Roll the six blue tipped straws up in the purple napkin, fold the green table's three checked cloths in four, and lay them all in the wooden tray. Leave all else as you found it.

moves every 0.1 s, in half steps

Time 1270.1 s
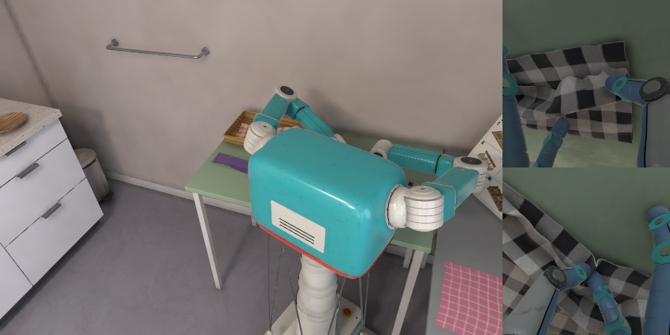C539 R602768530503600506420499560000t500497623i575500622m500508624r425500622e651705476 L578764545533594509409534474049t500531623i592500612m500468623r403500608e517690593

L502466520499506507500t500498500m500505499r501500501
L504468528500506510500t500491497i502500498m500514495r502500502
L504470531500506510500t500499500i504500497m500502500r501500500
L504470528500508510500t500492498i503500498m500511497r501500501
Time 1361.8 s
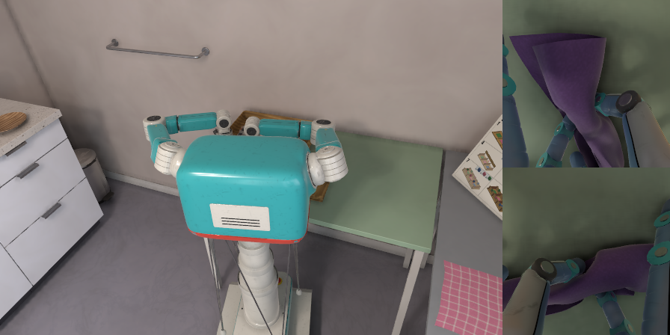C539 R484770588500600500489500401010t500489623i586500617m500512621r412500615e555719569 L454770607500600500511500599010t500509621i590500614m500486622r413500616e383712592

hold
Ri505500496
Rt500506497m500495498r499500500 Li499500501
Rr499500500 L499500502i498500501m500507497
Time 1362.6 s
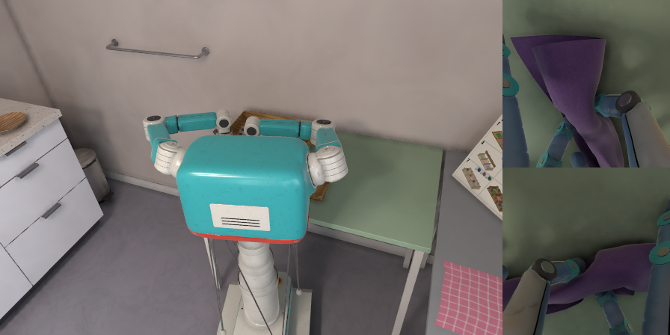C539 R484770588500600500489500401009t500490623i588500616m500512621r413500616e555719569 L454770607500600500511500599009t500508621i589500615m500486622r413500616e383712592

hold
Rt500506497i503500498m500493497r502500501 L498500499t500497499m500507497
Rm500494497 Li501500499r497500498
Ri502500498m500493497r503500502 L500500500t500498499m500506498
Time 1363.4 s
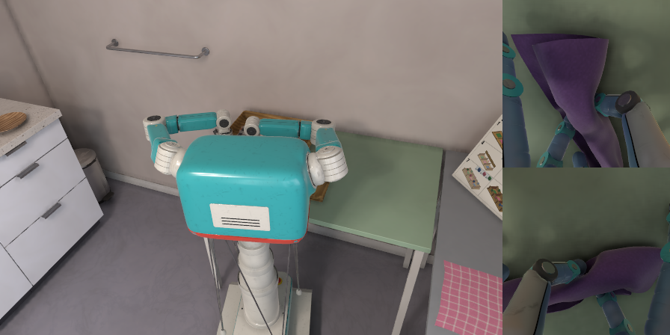C539 R484770588500600500489500401008t500491622i589500614m500512621r415500617e555719570 L454770607500600500511500599008t500509621i587500616m500487622r411500614e383711592

Rt500507496i496500503m500492496r501500501 Lm500508496
Rt500508496m500490495 Lt500495498i502500499m500510496r500500499
Rt500509495i497500502m500489494r503500502 Lt500494497m500511495r501500500
Rt500510495m500488494r505500503 Lt500493496i501500499m500512494
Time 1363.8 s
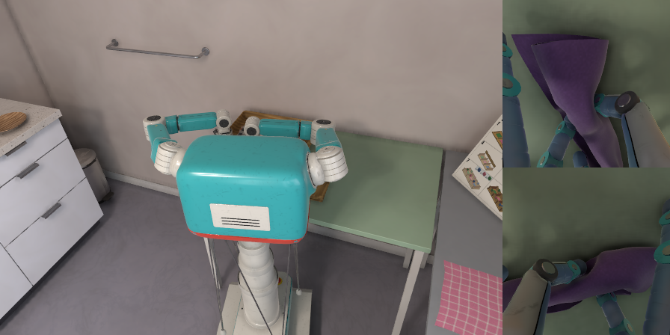C539 R484770588500600500489500401007t500491622i585500617m500512621r416500618e555719569 L454770607500600500511500599007t500508621i588500615m500488622r413500616e383711592

Rm500488493r506500503 Lt500494497i499500500m500510495r499500499
Ri497500502r505500503 Lt500498499i498500501m500506497
R501494498t500507497i497500502m500491496r504500502 L500496500i498500501r496500497
R501488498t500507496 L500490500i498500501r495500496
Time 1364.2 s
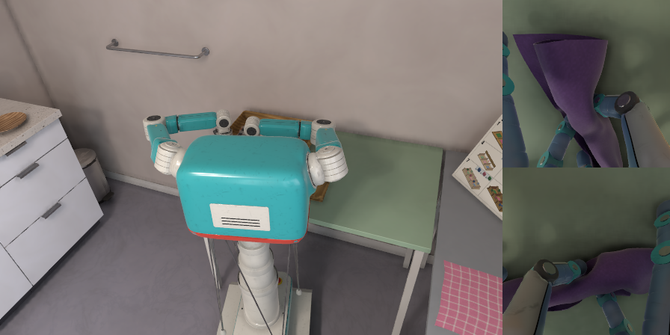C539 R484770588500600500489500401007t500491623i582500619m500512621r422500621e555719569 L454770607500600500511500599007t500508621i587500616m500488622r416500618e383711592

R500482500t500506496i499500500m500492496r502500501 L500484500502498501500r494500496
R500478500t500506497m500493497 L498478499
R500472500t500503499m500496498 L498474499t500497498m500506497
R502470501i499500501r499500499 L500470500t500496498i499500501m500508497
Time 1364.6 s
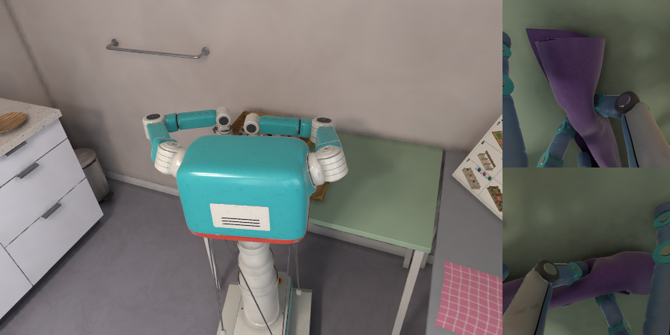C539 R484766588500600500490500401003t500493622i580500620m500510621r424500622e555717570 L454766607500600500510500599006t500508621i585500617m500488621r411500615e383709593

R503470502i498500501m500497499r498500499 L503470502t500495498i498500501m500509496r501500500
R506472505503500500500t500502499i500500499m500499499r495500498 L505472504503498500500t500494497i497500502m500510495
R507474508504498498500t500501500i503500498m500499500r494500497 L505474506504498498500t500493496i496500502m500511494r502500502
R507474511504498498500i507500496m500500501r493500496 L504474508504500498500t500495497i495500503m500508496r506500504
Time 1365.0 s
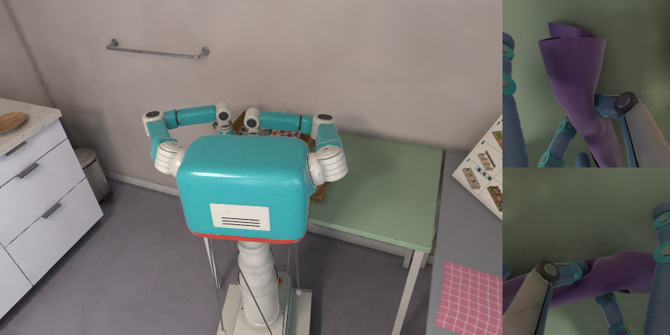C539 R486760590501600502490502401004t500493622i580500620m500511621r420500620e555713571 L455761608501600502509498600005t500508622i582500618m500489621r412500615e383707593

R509474512504500498500t500500501i508500496m500501500r493500496 L505474509504500498500t500498499m500503499
R509474512504500498500i507500496r493500496 L507476508504498498500t500499500i501500500m500501500r502500501
R507476511504498498500t500501500i505500496r494500496 L508478506504498498500i504500498
R505478509504498498500i505500496m500499500r496500497 L505478506504500498500i505500497m500502499
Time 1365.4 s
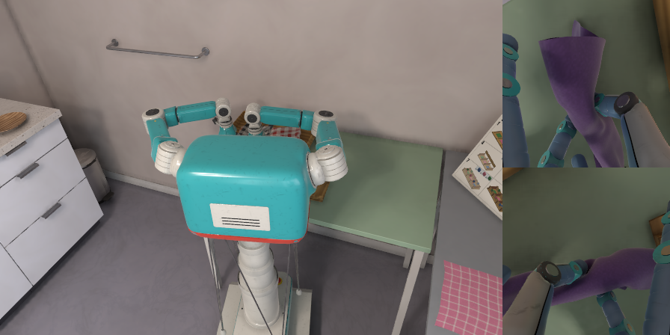C539 R487756592502600504491504401007t500492623i589500615m500512622r411500615e556710571 L456756610502600504509495600006t500508622i581500620m500489622r417500618e384704594

R505482506i505500496r496500496 L504482505503500500500t500498499
R505486504501500498500t500500499m500499500r495500496 L503488502i503500498r499500499
L503492500i503500498r498500499
R500496500 L498494499501500498500t500499500i503500498m500501500r497500498
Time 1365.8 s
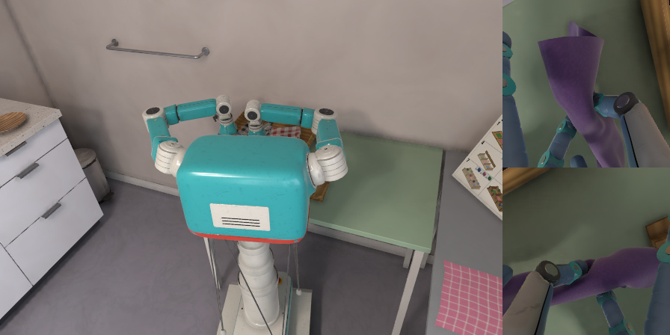C539 R489753594503600506491506401007t500492623i593500611m500512622r408500612e556708572 L457753612502600506509494599006t500508622i585500617m500489622r415500617e385703594

Ri501500499 Li504500497r496500497
Ri501500499 L500498497t500500501i504500497m500500501r496500497
Rt500501500r499500499 Li504500497r496500497
Lt500499500i503500498r497500498
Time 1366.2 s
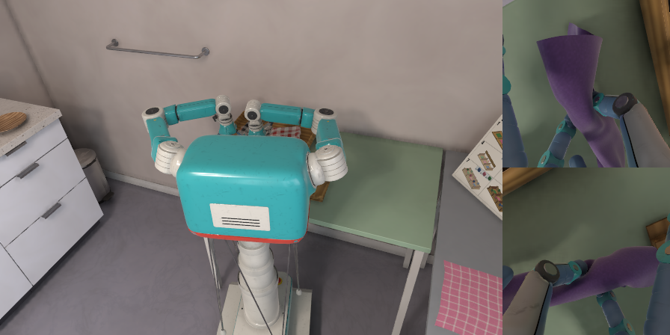C539 R488753594503600506491506401007t500492623i593500611m500512622r406500611e556708572 L457753611503600506509493599008t500509623i589500614m500487623r411500614e384703594

Lt500498499i503500498m500502499r497500498
hold
Li502500499r498500499
hold
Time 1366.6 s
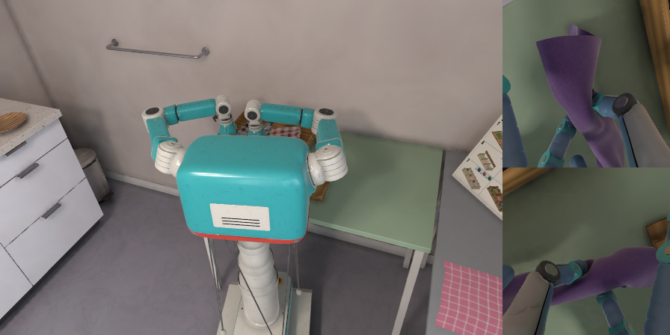C539 R488753594503600506491506401007t500492623i593500611m500512622r407500611e556708572 L457753611503600506509493599008t500509623i593500611m500487623r407500611e384703594

R500496500 L502496501r499500499
R504494505503500500500 L504492505i501500499r499500499
R509488512 L507488511503500500500
R512484517504500498500 L511484516504500498500
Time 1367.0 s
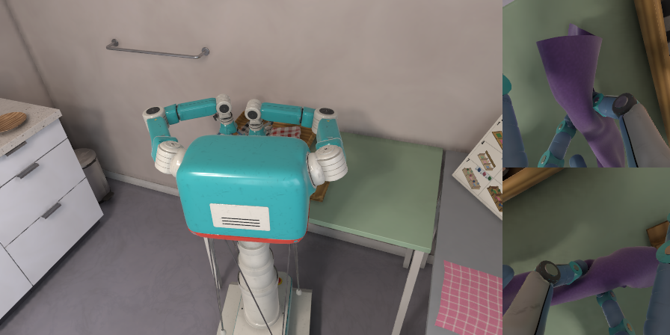C539 R489752596503600507491507401007t500492623i593500611m500512622r407500611e557707572 L458753613503600507509493599008t500508623i594500611m500487623r407500612e385703594

R516482522505500496500 L514482521505500496500
R518482526507500498500 L516482522507500498500
R519480527507500498500 L517480523507500498500
R518480526507500498500 L518480526507500498500
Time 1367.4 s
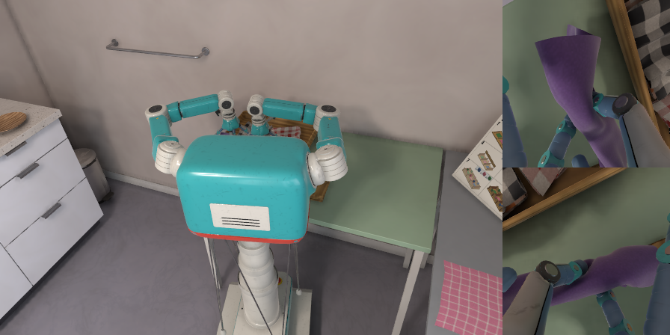C539 R493748601505599511492512401007t500492623i593500611m500512622r407500611e559704572 L461749618505599511508488599008t500508623i594500610m500487623r407500612e388701596

R516482528507500498500 L516482528507500498500
R518486529507500498500 L518486526505500496500
R520488530505500496500 L519488527505500496500
R520490530505500496500 L518490529507500498500
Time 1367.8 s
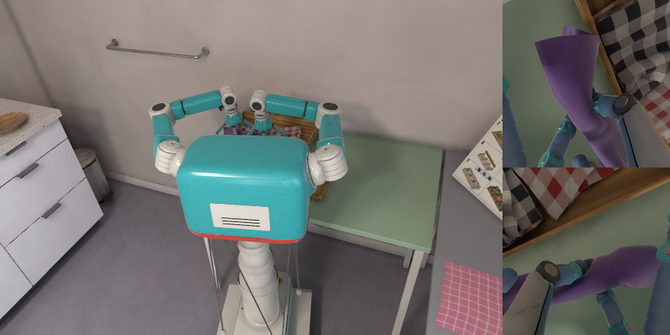C539 R497746608507599516492516402007t500492623i593500611m500512622r407500611e560702572 L466746625507599515508484598008t500508623i594500610m500487623r407500612e392700597

R520494530507500498500 L518492529507500498500
R520496530507500498500 L520494530507500498500
R520496530507500498500 L520496530507500498500
R520496530507500498500 L518496532507500498500
